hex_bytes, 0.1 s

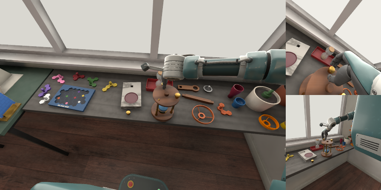R 108 463 420, 0 100 1, 19 -1 98, 30, tips 15 24 125, 24 69 126, 6 69 125, -10 40 66, -22 39 59. Base. Camera 661, 0 80 60, 100 0 0

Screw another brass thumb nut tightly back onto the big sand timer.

7FC7FC8027F78015C1AEC800800800800800800800800800800800800800800800800800800
